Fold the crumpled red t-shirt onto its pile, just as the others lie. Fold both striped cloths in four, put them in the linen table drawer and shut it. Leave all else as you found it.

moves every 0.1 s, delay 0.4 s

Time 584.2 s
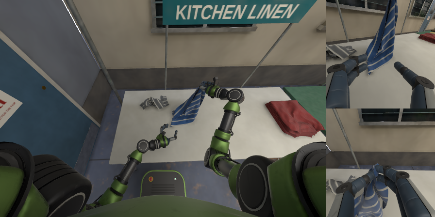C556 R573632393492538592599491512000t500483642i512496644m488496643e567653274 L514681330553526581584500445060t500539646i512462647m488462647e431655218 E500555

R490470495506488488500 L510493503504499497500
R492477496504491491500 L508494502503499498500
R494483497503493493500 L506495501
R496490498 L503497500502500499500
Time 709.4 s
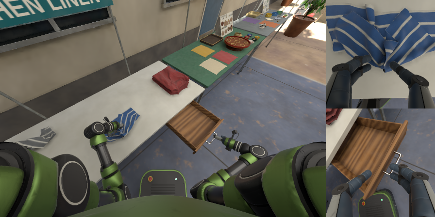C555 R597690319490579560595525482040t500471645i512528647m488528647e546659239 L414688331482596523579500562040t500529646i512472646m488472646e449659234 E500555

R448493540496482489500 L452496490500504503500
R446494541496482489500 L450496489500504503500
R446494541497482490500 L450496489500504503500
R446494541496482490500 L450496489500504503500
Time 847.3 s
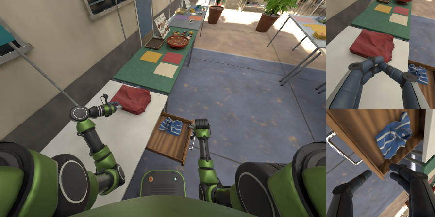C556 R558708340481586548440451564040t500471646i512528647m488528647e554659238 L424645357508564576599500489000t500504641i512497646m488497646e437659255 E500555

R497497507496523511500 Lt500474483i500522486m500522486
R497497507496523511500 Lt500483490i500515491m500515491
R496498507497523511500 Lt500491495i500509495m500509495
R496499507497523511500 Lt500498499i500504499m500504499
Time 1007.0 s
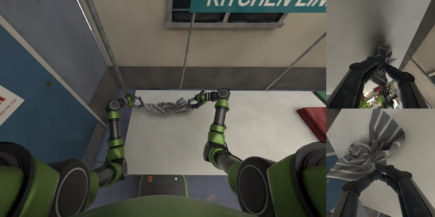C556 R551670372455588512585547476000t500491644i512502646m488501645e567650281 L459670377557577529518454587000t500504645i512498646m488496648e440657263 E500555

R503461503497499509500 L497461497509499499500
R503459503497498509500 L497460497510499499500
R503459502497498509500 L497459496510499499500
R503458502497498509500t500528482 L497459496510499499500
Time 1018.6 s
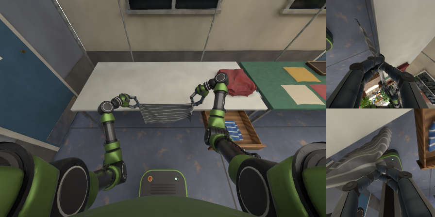C556 R557662372474594477592517464000t500491644i512502646m488501645e568640299 L452663372557575534514450586000t500504645i512499646m488497648e439658259 E500555

hold
hold
hold
hold
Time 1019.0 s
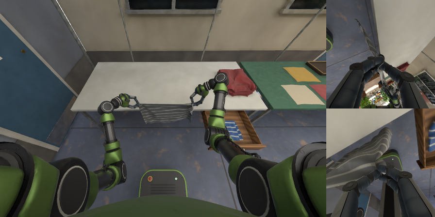C556 R557663372474594477592517464000t500491644i512502646m488501645e568640299 L452663372557575534514450586000t500504645i512499646m488497648e439658259 E500555

hold
hold
R500501500500500499500 L499502500
R500505500499500499500 L499505500499500500500
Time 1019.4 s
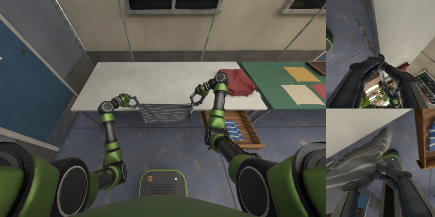C556 R557663372474594477592517464000t500491644i512502646m488501645e568640299 L452662372557575534514450586000t500504645i512499646m488497648e439658259 E500555

R500511502499499498500 L499511502498500500500
R500517503498499498500 L500517503497500500500
R500523505498499497500 L500523505496500500500
R500528506497499497500 L500528506495500501500
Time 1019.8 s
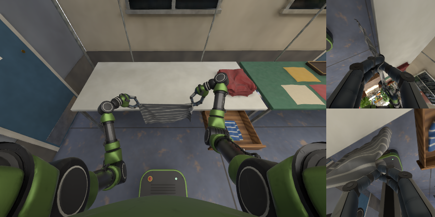C556 R557663372474594477592517464000t500491644i512502646m488501645e568640299 L452663372557575534514450586000t500504645i512499646m488497648e439658259 E500555

R499530507497499497500 L500530507495500501500
R499530509497499497500 L500530509495500500500
R499528512498499497500 L500528512495500500500
R500526516499499497500 L500526516495500500500
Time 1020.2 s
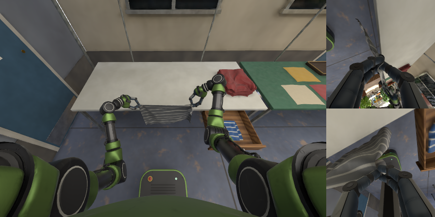C556 R557669373476594474593514465000t500491644i512502646m488501645e568639299 L452669373557576531514454587000t500504645i512499646m488497648e439658260 E500555

R500523520 L500522521495499500500
R500519524 L500520524495499500500
R500516523 L499516524496500500500
R500513522 L499513522496500500500
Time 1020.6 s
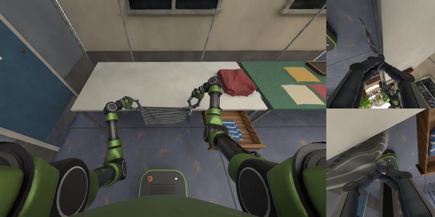C556 R557678377479593471593510466000t500491644i512502646m488501645e567637302 L452678377557578526515459590000t500504645i512499646m488497648e439657263 E500555

R500510517 L499510517
R500506512 L500506512
R500503506 L500503506
L500501502
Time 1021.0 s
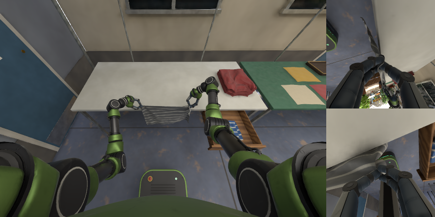C556 R557685384481593470594508466000t500491644i512502646m488501645e567631309 L453685384557579522514464592000t500504645i512499646m488497648e438655270 E500555

hold
Lt500474483i500519488m500525485
Lt500479488i500515492m500520489
Lt500485492i500510495m500516492
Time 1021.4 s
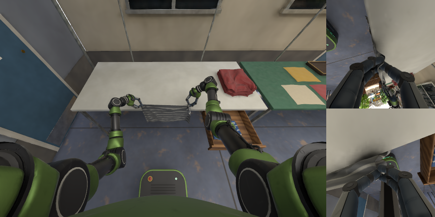C556 R557687388481594470594508466000t500491644i512502646m488501645e568625314 L453687388557579521514466593000t500504645i512499646m488497648e437653275 E500555

hold
Lt500483491i500512494m500517491
Lt500485492i500511495m500516492 B505500500
B514500500
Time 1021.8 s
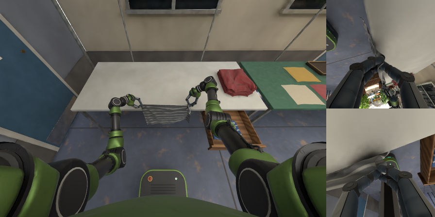C556 R557687388481594471594508466000t500491644i512502646m488501645e568625314 L453687388557579521514466593000t500504645i512499646m488497648e437653275 E500555

L499500501499500500500 B525500500
B534500500
B541501500
B546501500
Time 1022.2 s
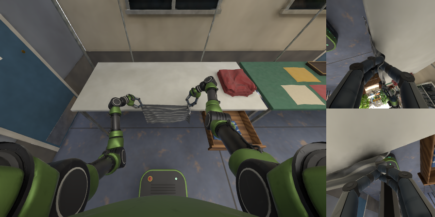C555 R557687389481594471594509466000t500491644i512502646m488501645e568625314 L453687389557579521514465593000t500504645i512498646m488496648e437653276 E500555

Lt500483491i500512494m500517491 B549500500
Lt500485492i500511495m500516492 B551500500
B550500500
Lt500483491i500512494m500517491 B546500499
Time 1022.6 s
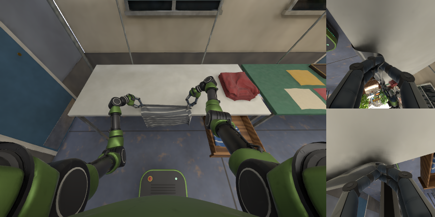C556 R557688389481594470594508466000t500491644i512502646m488501645e568625312 L452688389557580520514466593000t500504645i512498646m488496648e436653274 E500555

B541500499
L500498497 B534501500
Lt500480489i500515492m500520489 B526501500
Lt500477486i500517490m500522487 B516500500
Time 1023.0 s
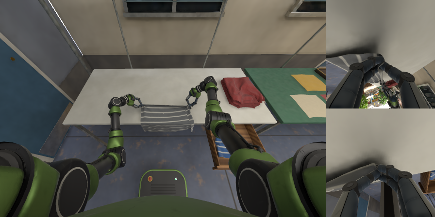C556 R557687388481594471594508466000t500491644i512502646m488501645e568625311 L452688388557580520514466593000t500504645i512498646m488496648e437653273 E500555

Lt500482490i500513493m500518490
Lt500485492i500511495m500516492
hold
hold
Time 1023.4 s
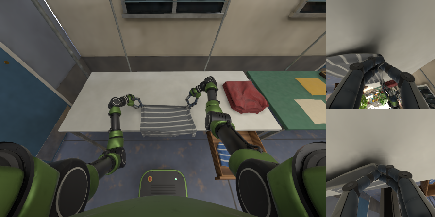C556 R557688387481594470594508466000t500491644i512502646m488501645e568626311 L453688387557580520514467593000t500504645i512499646m488497648e437653273 E500555

hold
hold
hold
hold
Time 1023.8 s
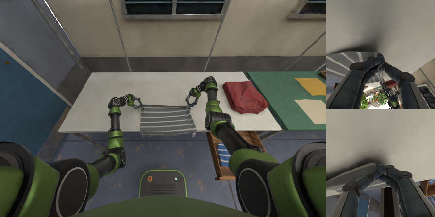C556 R557687388481594471594509466000t500491644i512502646m488501645e568626314 L452687388557580520514466593000t500504645i512498646m488497648e437653276 E500555

hold
hold
hold
hold
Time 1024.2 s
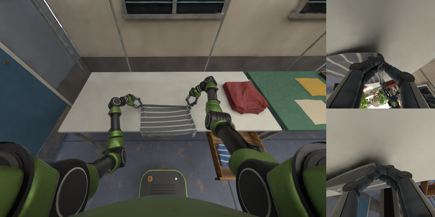C556 R557687388481594470594508466000t500491644i512502646m488501645e568625314 L453688388557580520514466593000t500504645i512498646m488497648e437653275 E500555

hold
L500499499
hold
hold
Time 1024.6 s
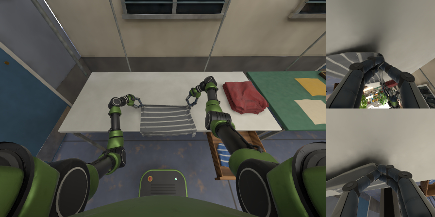C556 R557687388481594471594508466000t500491644i512502646m488501645e568625314 L453687388557580520514466593000t500504645i512498646m488497648e437653276 E500555

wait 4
R500498498500500498500
R499498498500499496500 L500498499
R498498498500498492500
R498497499500497489500 L500497499
R498496499500496485500 L500497499
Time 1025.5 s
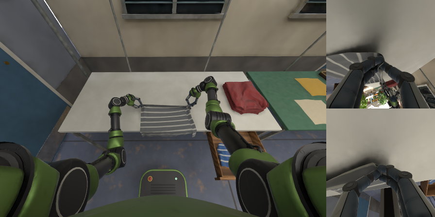C556 R557687388481594471594508466000t500491644i512502646m488501645e568625314 L453687388557580520514466593000t500504645i512498646m488497648e437653276 E500555

R497495499499495482500 L500496499
R497495499499494480500 L500496499
R497495499499494479500 L500495499
R497496499500494479500 L501495499
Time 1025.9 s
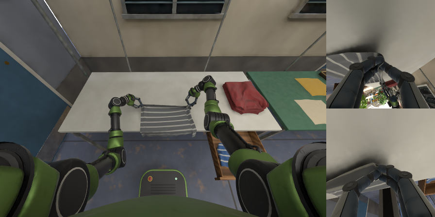C556 R557687388488595470595502467000t500491644i512502646m488501645e566626314 L453687388557580520514466593000t500504645i512498646m488497648e437653276 E500555

R497496498500494479500 Lt500483491i500512494m500517491
R497496498500494479500 L501496499t500480489i500515492m500519489
R497496498500494478500 L500496499t500477486i500517490m500522487
R497496498500495478500 L500495499t500475484i500519489m500524486
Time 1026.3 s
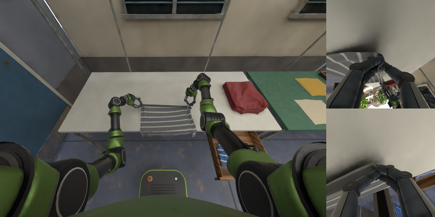C556 R556686388508595469595483473000t500491644i512502646m488501645e561626314 L453686388557580520514466593000t500504645i512498646m488497648e437653276 E500555

R497496498500495479500 L500495499t500472481i500522487m500526484
R498497498499495481500 Lt500470479i500524486m500529482
R498497499499495483500 L500496499
R499498499500496486500
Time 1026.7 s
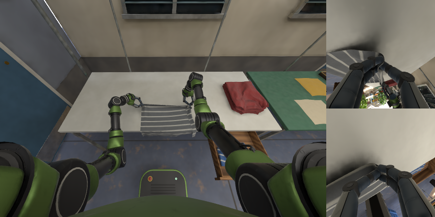C556 R556685388531590470590462479000t500491644i512502646m488501645e554627314 L453685388557580520514466593000t500504645i512499646m488497648e437653276 E500555

R500498499500497490500 L500497499
hold
R501499498500499497500
hold
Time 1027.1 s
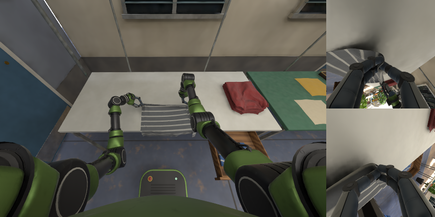C556 R556684388551581472581443484000t500491644i512502646m488501645e549626314 L454684388557580520514466593000t500504645i512498646m488497648e437653276 E500555

hold
hold
hold
B503500500
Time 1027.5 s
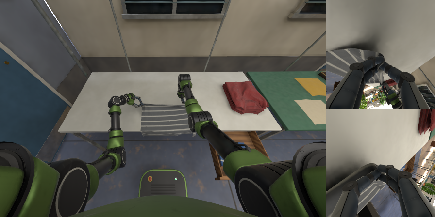C556 R555684388559576473576437486000t500491644i512502646m488501645e546626314 L454684388557580520514466593000t500504645i512498646m488497648e437653276 E500555

B509500500
B519500500
B528500499
L500501503 B537499499
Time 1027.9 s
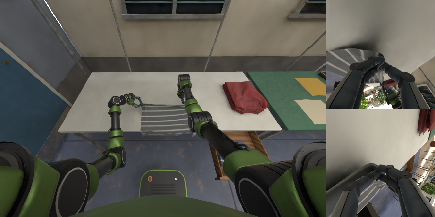C556 R555684388559576473576436486000t500491644i512502646m488501645e546626314 L454684388557580520514466593000t500504645i512498646m488497648e437653276 E500555

B543499499
B548499499
B550499499
B551499499
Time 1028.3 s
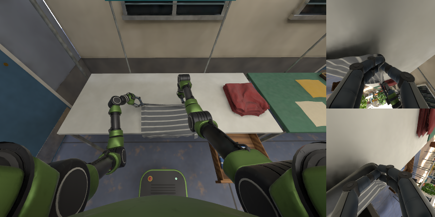C555 R555683389559576473576436486000t500491644i512502646m488501645e546626316 L454684389557580520514466593000t500504645i512498646m488497648e437653278 E500555

B551500499
B548500499
B544499499
B538499499
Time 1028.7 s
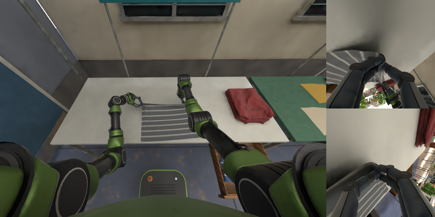C556 R555684388559576473576436486000t500491644i512502646m488501645e546626314 L454684388557580520514467593000t500504645i512498646m488497648e437653276 E500555

B530500500
B521500500
B512500500
hold
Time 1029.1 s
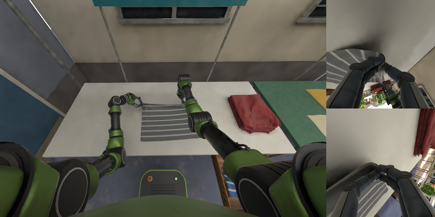C556 R555684387559576473576436486000t500491644i512502646m488501645e546626313 L454684387557580520514467593000t500504645i512498646m488497648e437653275 E500555

hold
hold
hold
hold
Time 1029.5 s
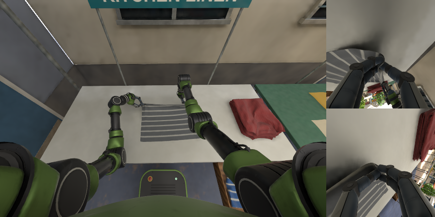C556 R555684387559576473576436486000t500491644i512502646m488501645e546626312 L454684387557580520514467593000t500504645i512498646m488497648e437653274 E500555

hold
hold
hold
hold
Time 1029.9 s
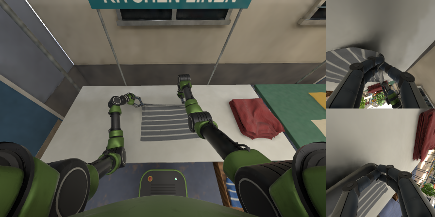C556 R555683388559576473576436486000t500491644i512502646m488501645e546626315 L454684388557580520514466593000t500504645i512498646m488497648e437653276 E500555

hold
hold
R500499499 L500499499
hold
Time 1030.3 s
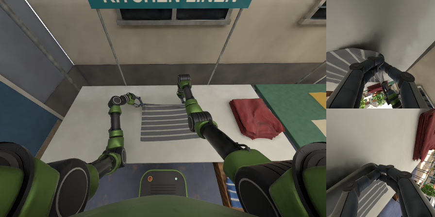C556 R555684388559576473576436486000t500491644i512502645m488501645e546626314 L454684388557580520514466593000t500504645i512499646m488497648e437653276 E500555

hold
L500499499
hold
hold
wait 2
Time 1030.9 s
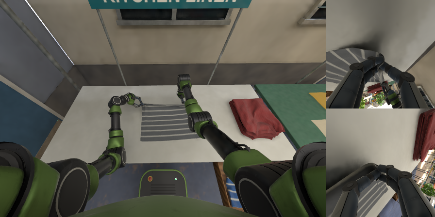C556 R555683388559576473576436486000t500491644i512502645m488501645e546626314 L454684388557580520514466593000t500504645i512499646m488497648e437653276 E500555

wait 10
R502498498501499500500 L500496498501500500500
R502495497502499500500 L501494497502500500500
R503490496504498501500 L501489494504500500500
R504486495506498501500 L502485491506500500500
R505482493507497502500 L502481487508500500500
R505479491509496502500 L503478485509500500500
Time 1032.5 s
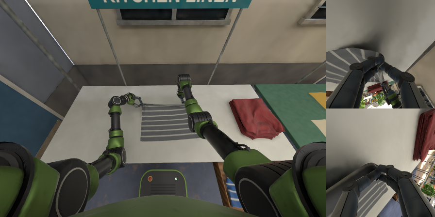C556 R555683388559576474576436486000t500491644i512502645m488501645e546626314 L454684388557580520514466593000t500504645i512499646m488497648e437653275 E500555

R505478489510495502500 L502478483510500500500
R504479486512494502500 L502479481510500500500
R503481483513493502500 L501481478510500500500i500525485
R503483481514493502500 L501483476511500500500
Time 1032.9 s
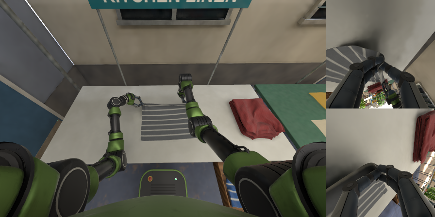C556 R556679387558579480577439484000t500491644i512502645m488501645e547631310 L455679385557578525514460591000t500504645i512498646m488497648e438655272 E500555

R502486480514493502500i500477486 L500485476510500500500
R502488481512493502500 L500488478509500500500
R502491485510495501500 L500491482507500500500
R502493489507496501500 L500494487
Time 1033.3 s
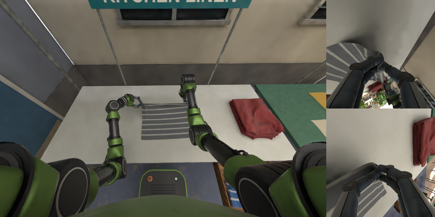C556 R557673383557582494580443482000t500491644i512502645m488501645e548639301 L455673380557575534514451586000t500503644i512498647m488497648e439657264 E500555

R501496494 L500496492
hold
hold
hold
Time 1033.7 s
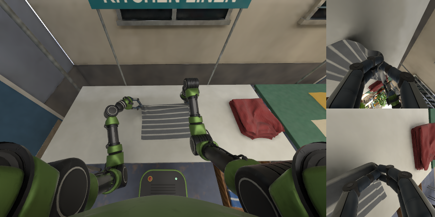C556 R557669379555583509583447480000t500491644i512502645m488501645e549646292 L456669374556572541514443581000t500503644i512498647m488497648e441659256 E500555

L499499499501500500500
hold
B493500500
B479500500
B463500501
B451500501
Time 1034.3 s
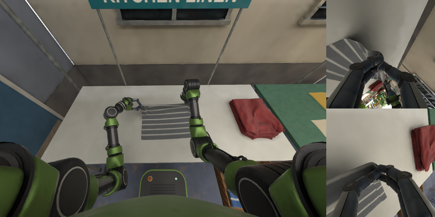C556 R557669378554583512583448481000t500491644i512502645m488501645e550647289 L456669373556571541514442580000t500503644i512498647m488497648e441659254 E500555

B444500501
B443500501
B448500501
B458500500
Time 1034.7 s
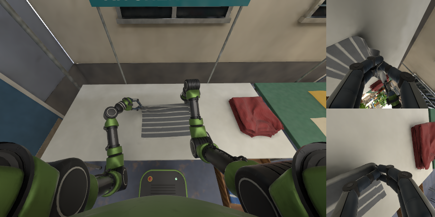C556 R557669376554583511583448481000t500491644i512502645m488501645e549647285 L456670371556572541514442580000t500503644i512498647m488497648e442659250 E500555

B472500500
B488500500
hold
hold
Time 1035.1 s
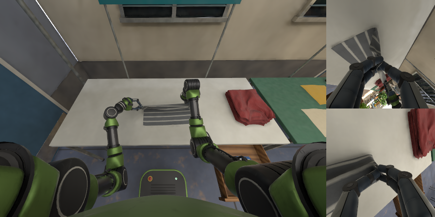C555 R557668379555583512583448480000t500491644i512502645m488501645e549648291 L456668374556571542514441580000t500503644i512498647m488497648e442659255 E500555

hold
L500497497
hold
hold
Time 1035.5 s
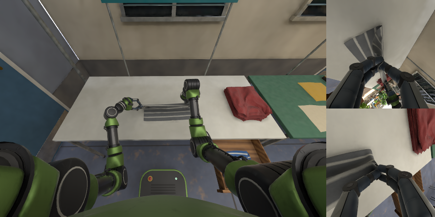C555 R557668379555583512583448480000t500491644i512502645m488501645e549647290 L456669374556571542514442580000t500503644i512498647m488497648e441659255 E500555

hold
hold
hold
hold
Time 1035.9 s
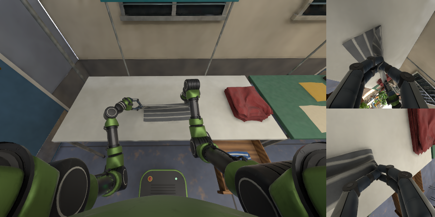C556 R557669378555583512583448480000t500491644i512502645m488501645e550647289 L456669373556571542514442580000t500503644i512498647m488497648e442659253 E500555

hold
hold
hold
hold
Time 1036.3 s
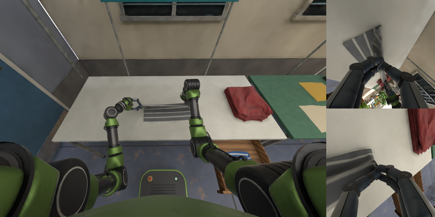C556 R557669378555583511583448481000t500491644i512502645m488501645e549647289 L456669373556571542514442580000t500503644i512498647m488497648e441659253 E500555

R500499499 L500499499
R500499499 L500499499
hold
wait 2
R501498499 L500498499
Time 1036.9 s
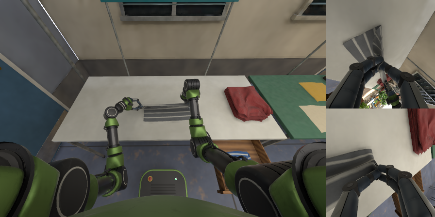C556 R557669378555583512583448481000t500491644i512502645m488501645e549647289 L456669373556571542514442580000t500503644i512498647m488497648e441659253 E500555

R501494499e500494501 L500494499e500494502
R501489499e500488501 L500488499e500489502
R501482499e500481501 L500481499e500481501
R501476499e500476501 L500476499e500476501
R501470499e500472502 L500470499e500473502
R501465499e500470503 L500465499e499472503
R501466499e500470503 L500466499e499471503
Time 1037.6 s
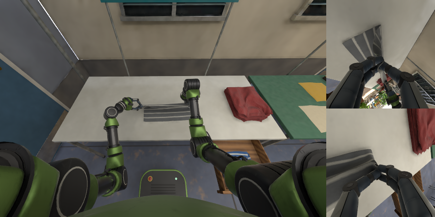C556 R557668378554583512583448481000t500491644i512502645m488501645e549647289 L456669373556571542514442580000t500503644i512498647m488497648e442659253 E500555

R500469499e500470502 L499468499e499471502
R500469499e500470502 L499469499e499471502
R500471499e500471501 L499470499e500471501
R501470499e500471501 L500470499e500471502
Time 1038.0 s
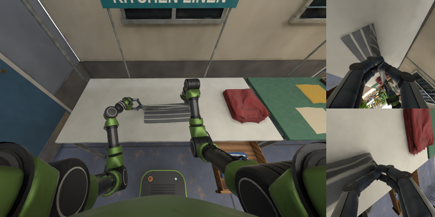C556 R557668378554583512583448481000t500491644i512502645m488501645e549647289 L456668373556571542514442580000t500503644i512498647m488497648e441659254 E500555

R501472499e500471500 L500471499e500471501
R501471499e500471501 L500471499e500471501
R501471499e500471501 L500470499e500471501
R501471499e500471501 L500471498e500471501
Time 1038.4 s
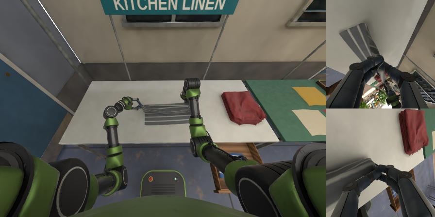C556 R557667378554583512583448481000t500491644i512502645m488501645e549647289 L456667373556571542514442580000t500503644i512498647m488497648e441659254 E500555

R501470499e500471501 L500470498e500471501
R501472499e500471501 L500471498e500471501
R501471499e500471501 L500471499e500471502
R501472499e500471501 L500471499e500471502
